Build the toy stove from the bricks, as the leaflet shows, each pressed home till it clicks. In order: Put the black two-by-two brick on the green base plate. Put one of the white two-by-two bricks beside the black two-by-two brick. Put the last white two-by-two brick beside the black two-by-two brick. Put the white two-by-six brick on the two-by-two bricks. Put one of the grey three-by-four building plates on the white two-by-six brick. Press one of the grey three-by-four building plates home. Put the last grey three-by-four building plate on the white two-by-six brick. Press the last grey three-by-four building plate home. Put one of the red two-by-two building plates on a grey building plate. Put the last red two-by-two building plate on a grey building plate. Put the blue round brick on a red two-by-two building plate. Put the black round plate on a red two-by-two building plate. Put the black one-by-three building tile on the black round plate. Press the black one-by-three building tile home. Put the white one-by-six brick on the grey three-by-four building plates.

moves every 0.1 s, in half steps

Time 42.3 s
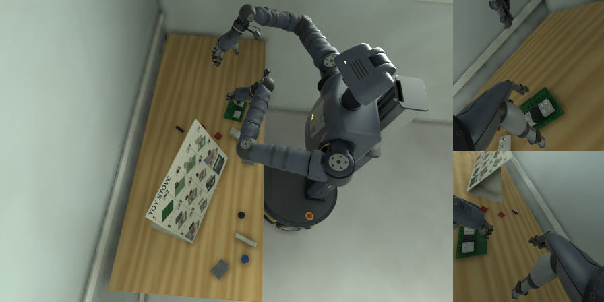C564 R512741495500600500416500446096t515488623i521606624m504606625r487607622l472604602e603721529 L529774454500600501594500465096t515512623i524396625m506394626r490459565l478461559e528732367

L496496435498510500500r500501501e476492434
L496502435498510500500e479492435
L496504435500508500500e484496432
L496508435500508500500
L496508435498510500500
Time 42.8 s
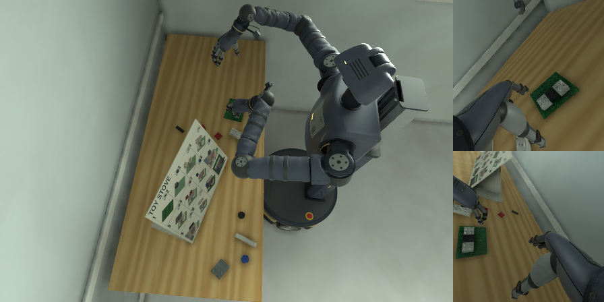C564 R512741495500600500416500446096t515488623i521606624m504606625r487607622l472604602e603721529 L528773436499600501590501457096t515512623i524395624m506394626r490460566l479461559e524732348

L496510435498510500500
L495512437500508498500
L496514441500508498500
L497516448500508500500e503494439
L498520460498508500500
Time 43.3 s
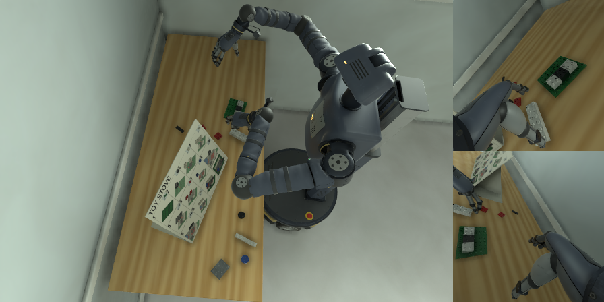C564 R512741495500600500416500446096t515488623i521606624m504606625r487607622l472604602e603721529 L527776420500600500586500450096t515512623i524395624m506394626r490460566l479461559e524733329

L498520475
L501516488500502500500
hold
L500502500
hold
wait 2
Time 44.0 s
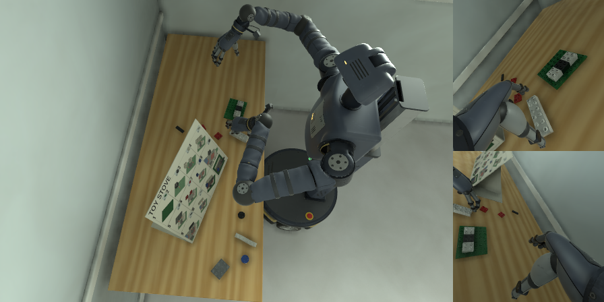C564 R512741495500600500416500446096t515488623i521606624m504606625r487607622l472604602e603721529 L527779416500600500585500448096t515512623i524395624m506394626r490460566l479461559e525733325

L499510498
L499518498
L499526498
L500528500
L500526500
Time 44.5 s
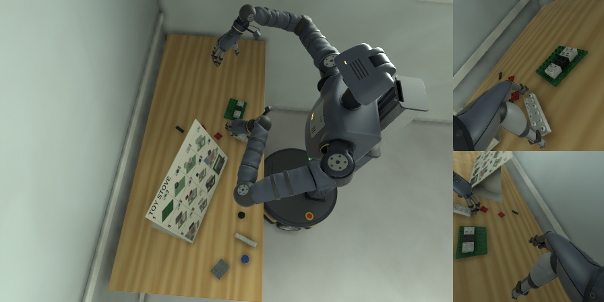C564 R512741495500600500416500446096t515488623i521606624m504606625r487607622l472604602e603721529 L526784416500600500585500448096t515512623i524395624m506394626r490460566l479461559e526736324

L500522500
L500514500
hold
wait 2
Lt500496501i500505501m500505500
hold
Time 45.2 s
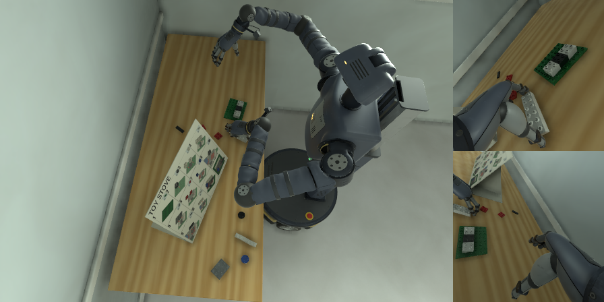C564 R512741495500600500416500446096t515488623i521606624m504606625r487607622l472604602e603721529 L526786416500600500585500448096t515511623i524396625m506395626r490460566l479461559e526737324

Lt500496501i500506501m500504500
Lt500497501i500502500m500504500
Lt500498501i500499500m500504500
Li500499500m500505500
Lt500486503i500507501m500505500r500500499l500500499
Lt500472503i499514502m500512500r500500497l501500497
Lt501460502i499519502m500518500
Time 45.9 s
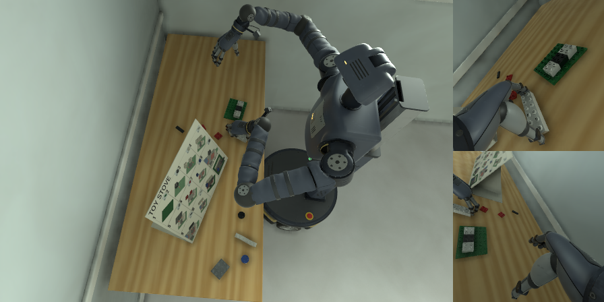C564 R512741495500600500416500446096t515488623i521606624m504606625r487607622l472604602e603721529 L526786416500600500585500448092t515508624i524401626m506401625r490460565l478461559e526737324

Lr500500497l501499497
L500500500t501462501i499519502m500519499r500500497
L500498500r500500497l500500498
L500488500500506500500r500500497l500500498
L500476500500518500500
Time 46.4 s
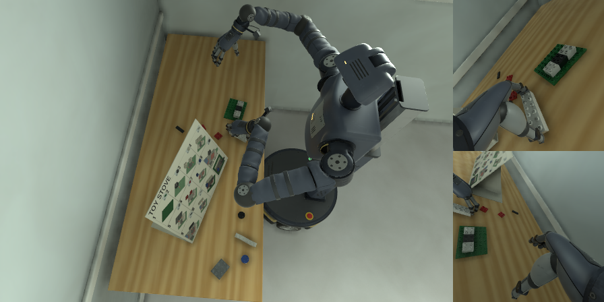C564 R512741495500600500416500446096t515488623i521606624m504606625r487607622l472604602e603721529 L526784416500600500584500446090t515506625i524401626m507401625r490460560l479460554e526737324

L498464508500532500500t502462501r500499497l500499498
L495456519500546500500e487448486
L492458541500554500500
L486466564500558500500m499519499r499499499l500499499
L483478582500558500500
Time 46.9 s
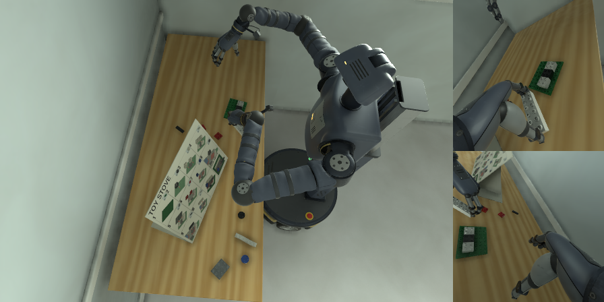C564 R512741495500600500416500446096t515488623i521606624m504606625r487607622l472604602e603721529 L525774425500600499554500416090t515506625i524401626m507401625r490459557l478459552e523726324

L482488588500558500500
L484498589502558499500r500499499l500500499
L483504591502558499500
L483510584502558500500
L485518575502558500500
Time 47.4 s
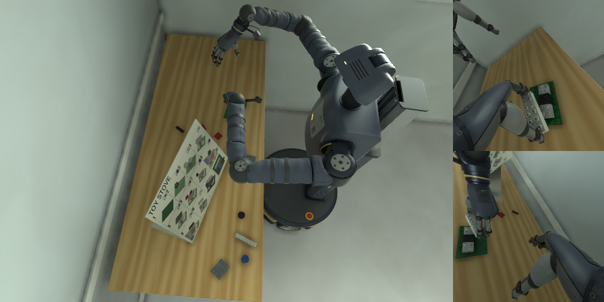C564 R512741495500600500416500446096t515488623i521606624m504606625r487607622l472604602e603721529 L520773448500600499503499400090t515506625i524401626m506401625r490458556l478458551e521723345

L490528555502552500500
L494536533502544500500
L496536516502530500500
L499532506
L500522500
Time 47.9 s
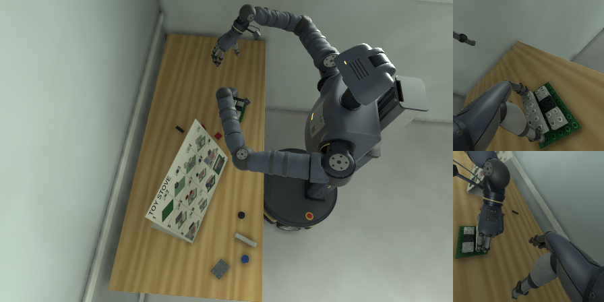C564 R512741495500600500416500446096t515488623i521606624m504606625r487607622l472604602e603721529 L518781457500600500470500405090t515506625i524401626m506401625r490458556l478458551e525731358

hold
L500504498500500502500
hold
L500502500
L502502499t501463501r500499500
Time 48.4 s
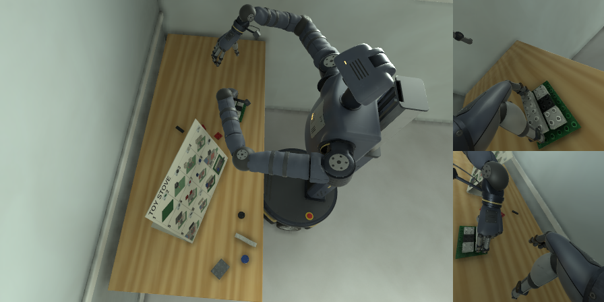C564 R512741495500600500416500446096t515488623i521606624m504606625r487607622l472604602e603721529 L518782457500600500470500405090t515506625i524401626m506401625r490458556l478458551e525731358

L505504497
L507506496
L507506496
L505508497
L502510499
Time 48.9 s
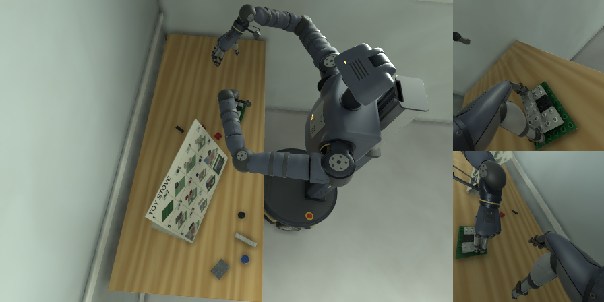C564 R512741495500600500416500446096t515488623i521606624m504606625r487607622l472604602e603721529 L520783456499600500470500405090t515506625i524401626m506401625r490457556l478458551e525732356

L502508499
hold
hold
L500512500
L500520500
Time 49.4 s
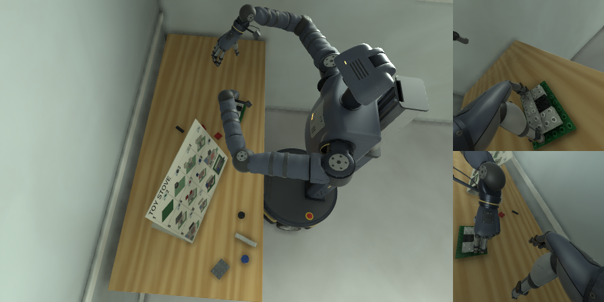C564 R512741495500600500416500446096t515488623i521606624m504606625r487607622l472604602e603721529 L520784456499600500470500405090t515506625i524401626m506401625r490457556l478458551e525732356

L500526500e502504500
L500534498e502506500
L499538498
L499542498t501460501m500517500
L499542498
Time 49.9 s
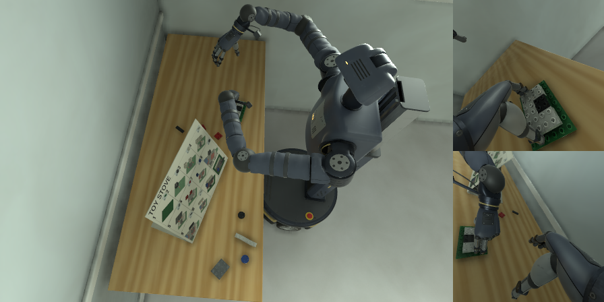C564 R512740495499600500416499446096t515488623i521606624m504606625r487607622l472604602e603721529 L520785456499600501470500405091t515508624i523402626m506402625r490457556l478458551e525732357

L499546498
hold
hold
hold
Ri499500500m500493500r500499500
Ri497500500m500467494r500480501l501492504
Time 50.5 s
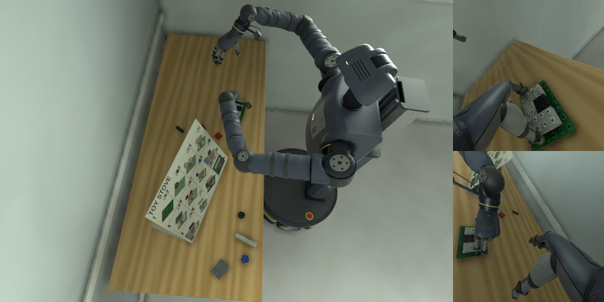C564 R513740495499600500416500446096t515488623i521606624m504604625r487606622l472604602e603721529 L520785457499600502470501405091t514508624i524403626m506403625r490457556l478458551e525733357

Ri495500500m501445473r501448487l503463506
Rm502451457r502439457l507439486
Ri497500500m502475462r502461448l506449460
Rm501493480r502488463l504476457
Rm500498493r501499489l500497473
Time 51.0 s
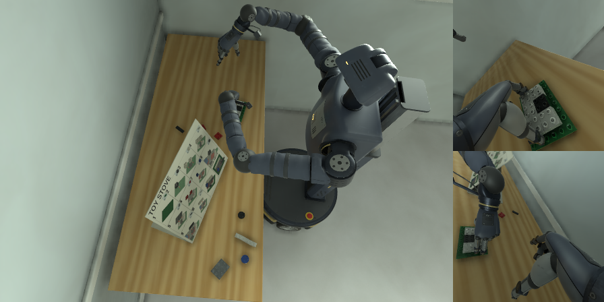C564 R513740495499600500416500446072t515488623i515605624m506544579r490540571l479538571e603721529 L520785457499600502470501405091t514508624i524403626m506403625r490457556l478458551e525733357

Rm500499495r500500498l500501490
Rt500504501i500492501m500500496r500500497l500501496 Lt501470503i499513502m500512501
Rt500512501i500484500 L499532496t500490502i500504501m500504500
Rt500513501i500485496 L499522496t500501500i500499500m500499500
Rt500511498i500486487 L499512498t500502499i500498500m500498500
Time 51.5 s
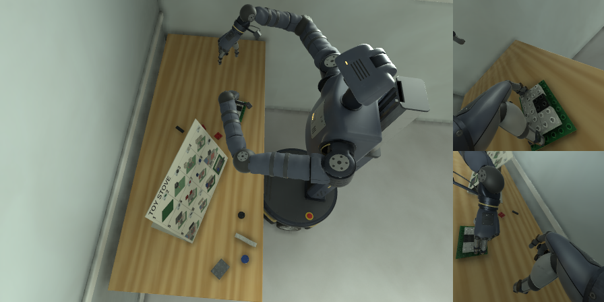C564 R512741495500600500416500446053t515499624i515589623m506544574r490540566l478539560e603721529 L520786456499600501470501405094t514510623i523401626m506402624r490457556l478458551e525733356

Rt500510493i501488484 L499506498t500502499i500497500m500497501
Rt500512485i501491489 L499502498t500503499m500496501
Rt500510485i500497495 L499500498t500502500i500496499m500492501r500502503l500501504
Rt500508493i500500499 L500500500i500496499m500492501r500503504l500501503
Rt500508499i501492497m500500498r500501498l500500498 L500500500i500496499m500493501r500502506l501502506
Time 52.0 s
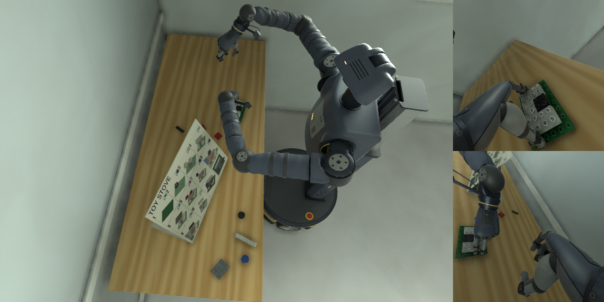C564 R512741495500600500416500446030t516516609i516577608m506544574r490540566l478539560e603721529 L520785456500600500470500405096t514514623i524395624m506393625r490459559l478459554e525733356

Rt500502499i500499500m501500500r500501500l500500499 L500492500t501499500i500499499m500499500r500501505l501500503
Rt500504498i501495499m500500499r500500499l501500499 L500482500i500501500m500503500r500500504l500500503
Rt500497497i499503501m500500501r500500501l501500501 L499470496500496500500l500500502
R501504496500498500500t500498500i500499500 L499462489500492500500r500500502
R505508481500496500500t500498499i499503501 L498460468500486500500r500500502e483466461
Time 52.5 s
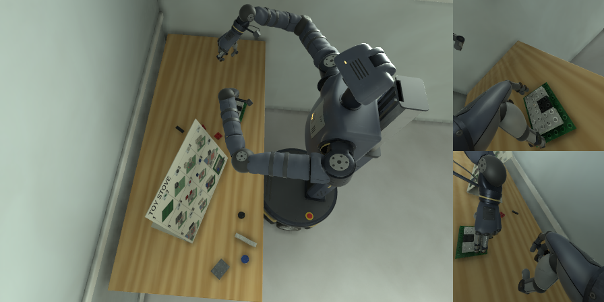C564 R512741495500600500416500446025t516518607i517573607m506544574r490541566l479539560e602721529 L520779455500600500473500404096t515512623i524394624m506393625r490460565l478460558e524729355

R510514459500492500500 L495460445500484500500l501500501
R513522439500488500500 L491468421500482500500
R515526423500484498500i500501500 L490476409500480498500l500501501
R519530410500482498500e481510493 L489486404500480498500
R523532403500482500500e479510493 L490490402498482500500
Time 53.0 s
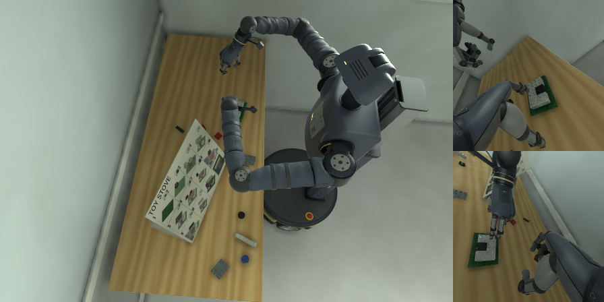C564 R516746478500600500423500436027t516518606i516575608m506544574r490541566l479539560e600724528 L518770435500600501490501400096t515512623i524395624m506394625r490460566l478461560e521723332

R523532401500482502500 L490492402498482500500
R523534401500482500500 L490492402498482500500e519482402
R522534398500482500500 L490494402500482498500e527482404
R524534399500482500500 L488494402500482498500
R524534399498482500500 L490494402498482500500
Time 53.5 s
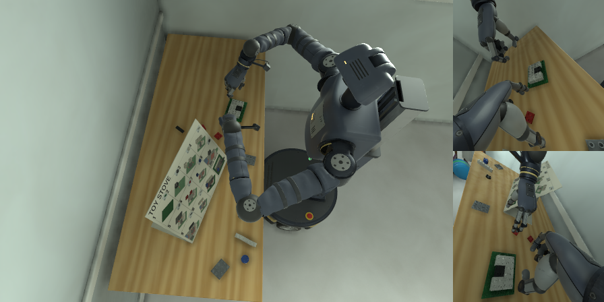C564 R522754451500600501435500424027t516518606i516575608m506544574r490541566l479539560e590730523 L515768408500600501507501400096t515512623i524395624m506394625r490460566l478461560e528720305

R524536399498482500500 L490496402498482500500
R523536401500482500500 L490496409498480500500
R523534401500482500500 L490496417498482500500
R523534401500484500500 L493498430500486500500
R521536400500484500500 L495500447500490498500
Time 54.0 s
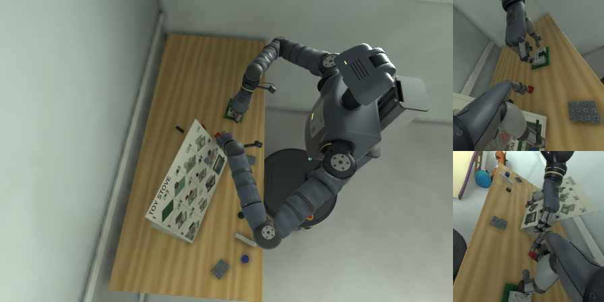C564 R528763424500600500448501415027t516518606i516575608m506544574r490541566l479539560e575740512 L512766384499600500524500403096t515512623i524395624m506394625r490460566l478461560e540718285

R521538400500482500500 L497502472
R523540403500482502500 L498502491498498500500
R522542405498482501500 L500502500
R522544405498482500500
R520546412500482500500
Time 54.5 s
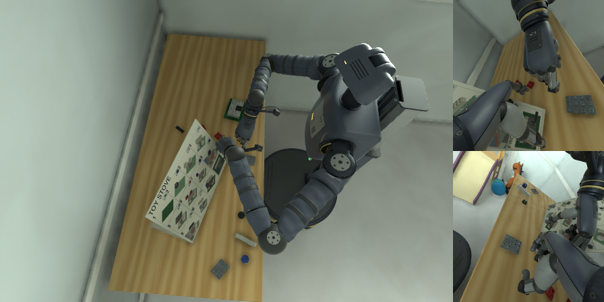C564 R534774397501600500463500407027t516518606i516575608m506544574r490541566l479539560e563749493 L512766381500600500526500404096t515512623i524395624m506394625r490460566l478461560e543718282

R517546424500482502500
R514548446500486502500
R508544467500490500500
R503528486
hold
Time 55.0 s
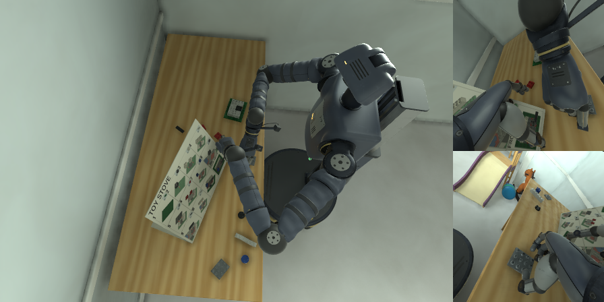C564 R537785384500600501474501403027t516518606i516575608m506544574r490541566l479539560e560755482 L512766381500600500526500404096t515512623i524395624m506394625r490460566l478461560e543718282

hold
R500502500
hold
R500506500
R500516500498500500500
R498526500
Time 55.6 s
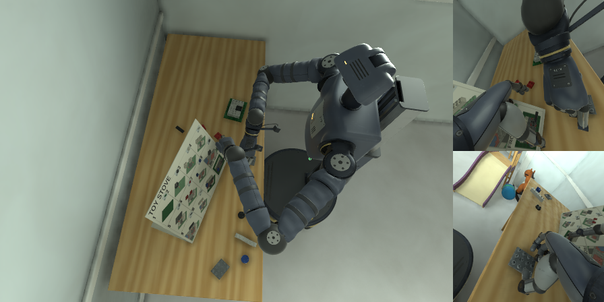C564 R537787384500600500474500403027t516518606i516575608m506544574r490541566l479539560e561756483 L512766381500600500526500404096t515512623i524395624m506394625r490460566l478461560e543718282

R500530500
R500526500500502502500
R500516500
R500506500500500500500
hold
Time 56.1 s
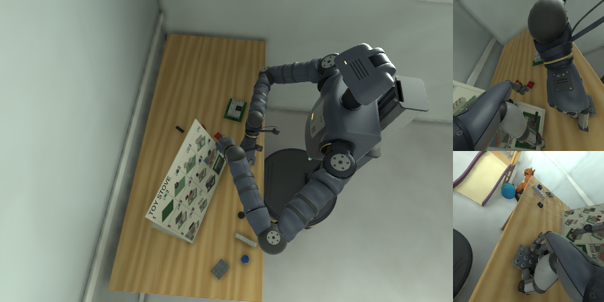C564 R537791384500600500473500404027t516518606i516575608m506544574r490541566l479539560e563758483 L512766381500600500526500404096t515512623i524395624m506394625r490460566l478461560e543718282

R500502500
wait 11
Rt501504500i501496500
Rt501505500i501495500
Rt500501500i500499500
Rt500504499i500496498m500500499r500500498l500500499
Rt500506498i500494497m500500497r500500497l500500497
Rt501507498
Ri501494499m500500497r500500497l501500497
R500498500m500500497r500500497
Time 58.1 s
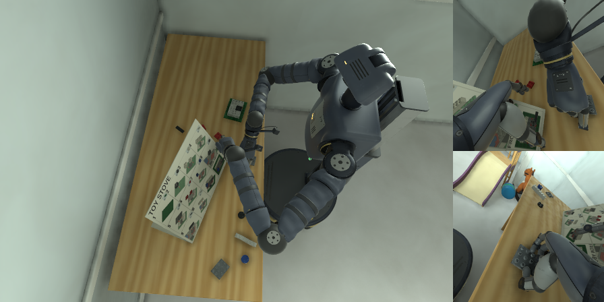C564 R537791384500600500473500404020t517522606i517570606m506544570r490540562l479540556e563758483 L512766381500600500526500404096t515512623i524395624m506394625r490460566l478461560e543718282

R500492500m500500497l500500498
R499480504t500505499i500496499m500500497r500500497l500500498
R497468512i501495499m500500497l500500498
R494464532t500505499i501494499m500500497r500500497l500501498e493470529
R492466554m500500497l500501498 Le498490501
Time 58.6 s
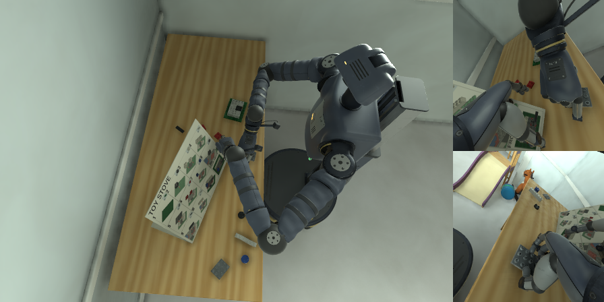C564 R536783389500600500473500404019t517523606i517570608m506544565r491540558l479540553e562754486 L512766381500600500526500404096t515512623i524395624m506394625r490460566l478461560e543718282

R490472578t500506499i501494498m500500497r499501498
R488476596m500501498l500501499
R486482604500502500500t500506498l500501499
R484486603r500501499
R485490601
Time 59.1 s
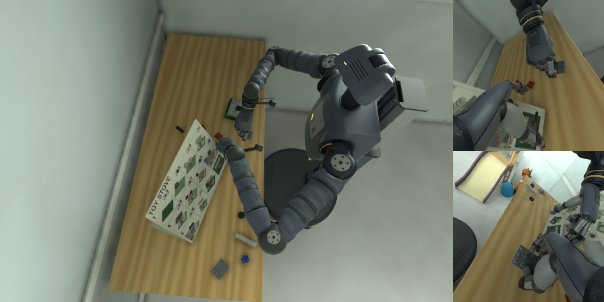C564 R533777415499600499473499404020t516523607i517570608m506545563r490542556l478542551e572746505 L512766381500600500526500404096t515512623i524395624m506394625r490460566l478461560e542717282

R484492603
R485494606r500502499
R485494606
R486496604
R484498601500502498500
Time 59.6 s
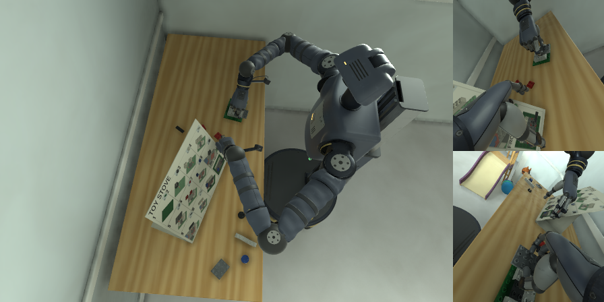C564 R529775443499600499472499404020t516523607i517570608m506545563r490543556l478542551e588738520 L512766381500600500526500404096t515512623i524395624m506394625r490460566l478461560e542717282

R486502595
R489508584e536474522
R492516564
R493522546
R496528524
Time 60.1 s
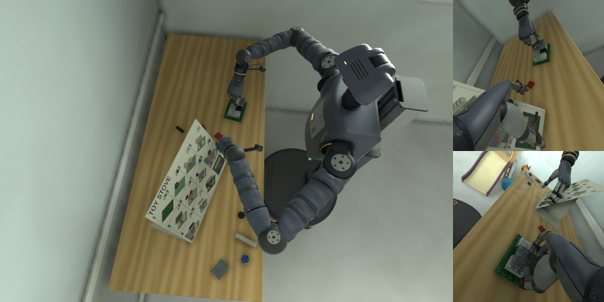C564 R526778460500600499472499404020t516523607i517570608m506545563r490543556l478542551e597734525 L512766381500600500526500404096t515512623i524395624m506394625r490460566l478461560e542717282

R499528510
R500520502
R500508500
hold
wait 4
R500500500
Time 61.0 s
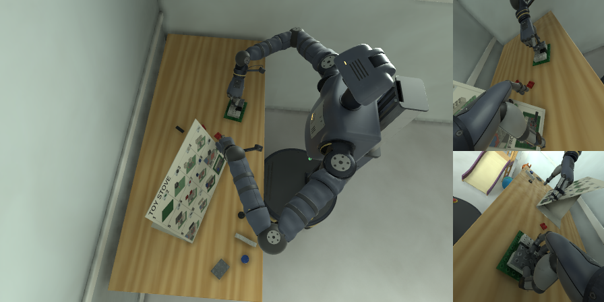C564 R526781462500600500472500404020t516523607i517570608m506545563r490543556l478542551e598735525 L512766381500600500526500404096t515512623i524395624m506394625r490460566l478461560e542717282

hold
hold
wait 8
R499504498
R497506495i501493497
R497508495500502500500
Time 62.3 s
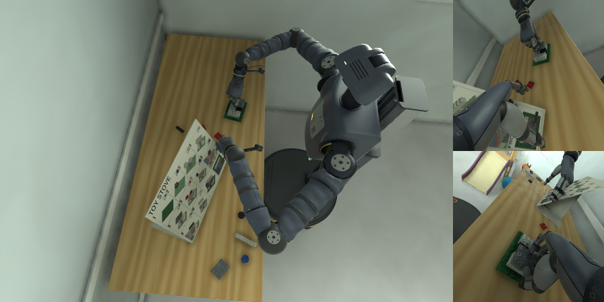C564 R525782461500600500472500404020t516523607i517570608m506545563r490543556l478542551e597735525 L512766381500600500526500404096t515512623i524395624m506394625r490460566l478461560e542717282

R497510497
R499512498
R500512500
R500510500
hold
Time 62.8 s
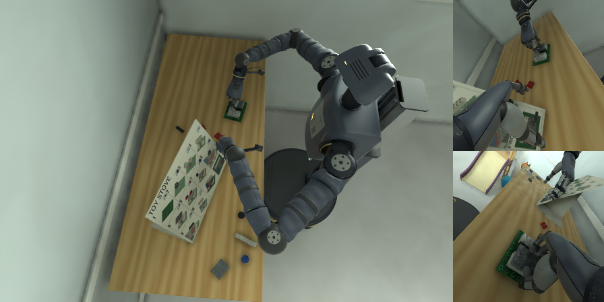C564 R525783461500600500471500404020t516523606i517570607m506545563r490543556l478542551e597736524 L512766381500600500526500404096t515512623i524395624m506394625r490460566l478461560e542717282

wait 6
R502504500
R502502500
R500500500500498500500
hold
R500502500500498500500
